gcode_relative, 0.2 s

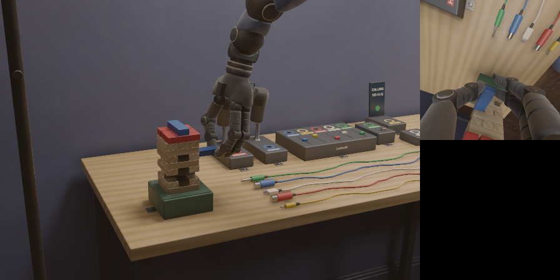R 500 -862 125, 25 7 -96, -55 83 -8, 19, tips 0 -22 177, 15 19 178, -15 21 179. Base. Camera 678 307 532, -13 -94 -31, -99 13 0

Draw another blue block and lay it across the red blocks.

G91 G1 X-1.1 Y-0.5 Z-0.2 A0.0 B0.0 C0.0 S17.0
